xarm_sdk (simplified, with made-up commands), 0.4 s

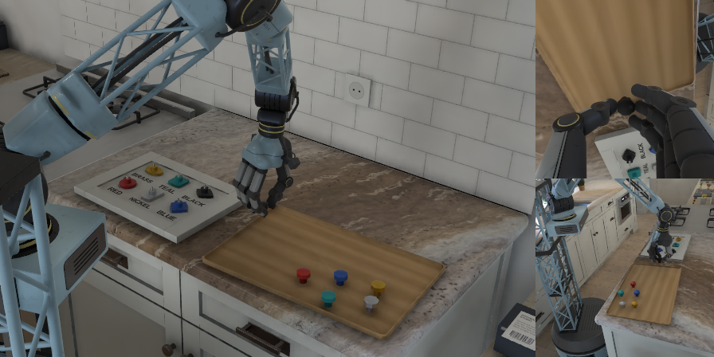R 651 -270 1005, -9 6 -99, -79 61 10, 27, tips 0 -24 175, 30 19 176, 0 26 178, -30 18 176. Camera -863 -718 1913, 85 25 -47, 29 -96 2
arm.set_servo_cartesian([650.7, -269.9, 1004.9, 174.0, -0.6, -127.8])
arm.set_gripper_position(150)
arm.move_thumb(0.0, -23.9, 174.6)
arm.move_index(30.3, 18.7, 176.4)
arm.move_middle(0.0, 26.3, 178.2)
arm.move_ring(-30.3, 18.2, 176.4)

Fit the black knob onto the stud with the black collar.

arm.set_servo_cartesian([712.3, -166.3, 1005.1, 173.5, -0.6, -99.6])
arm.set_gripper_position(67)
arm.move_thumb(0.0, -17.1, 172.5)
arm.move_index(30.3, 17.7, 176.4)
arm.move_middle(0.0, 15.3, 175.2)
arm.move_ring(-30.3, 18.1, 176.4)
